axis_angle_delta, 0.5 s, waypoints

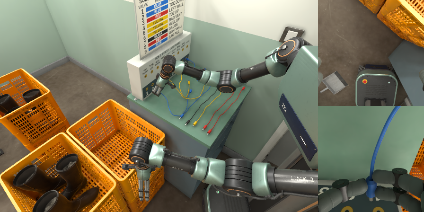R 598 -446 76, 25 -13 -96, 47 88 0, 6, tips 0 -13 129, 12 10 130, -12 12 131. L 615 83 55, 0 0 -100, 0 -100 0, 126, tips 0 75 145, 12 -74 147, -12 -74 147. Base. Camera 528 387 823, 6 -69 -72, -100 -7 -2

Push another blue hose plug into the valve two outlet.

right position: 0.2 -4.5 -0.5; rotation: -0.08 -0.04 -1.00 5.7; gripper: 0.0; thumb: 0.0 1.4 -0.9; index: 0.0 -1.1 -0.6; middle: 0.0 -1.4 -0.8
left position: 0.0 0.1 0.0
base: 0.0 0.0 0.0
